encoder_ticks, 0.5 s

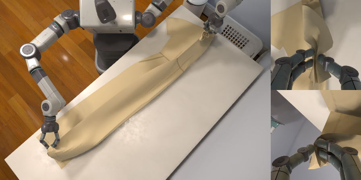R joints 121 43 -100 82 36 -44 -51, 970 -305 160, 91 -6 -42, -16 87 -47, 3, tips 0 -10 143, 12 9 144, -12 10 145. L joints 80 143 -48 95 -60 107 4, 263 642 250, -4 -3 -100, 79 61 -5, 3, tips 0 11 145, 12 -10 146, -12 -9 145. Torso joints 51. Camera 1018 182 1351, -31 0 -95, 0 100 0
3426,2542,912,2975,2455,1544,1473,3,0,-10,143,12,9,144,-12,10,145,2964,3673,1503,3131,1362,3270,2097,3,0,11,145,12,-10,146,-12,-9,145,51

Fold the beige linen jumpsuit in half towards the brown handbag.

3473,2358,942,2758,2711,1498,1300,1,0,5,135,12,-1,140,-12,-1,140,2964,3674,1503,3131,1362,3270,2096,0,0,2,141,12,-3,143,-12,-4,143,51
